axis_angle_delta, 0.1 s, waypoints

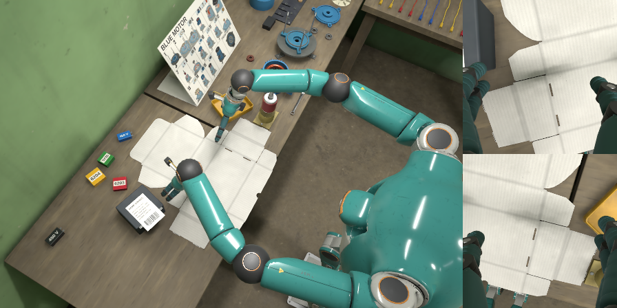R 671 -140 951, 20 14 -97, 27 -96 -8, 126, tips 0 -75 146, 12 74 147, -12 74 147. L 682 126 927, 27 -15 -95, -29 -96 6, 120, tips 0 69 146, 12 -68 147, -12 -68 147. Base. Camera 356 508 2086, 18 -43 -89, -89 -46 5

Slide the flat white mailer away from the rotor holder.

right position: 0.0 0.0 -6.4; rotation: 0.03 -0.63 0.77 0.6; thumb: 0.0 0.0 0.0; index: 0.0 0.0 0.0; middle: 0.0 0.0 0.0
left position: 0.1 0.0 -1.5; rotation: -0.32 -0.84 0.44 0.1; gripper: 11.4; thumb: 0.0 -0.4 -0.1; index: 0.0 0.4 -0.1; middle: 0.0 0.4 -0.1
base: 0.0 0.0 0.0
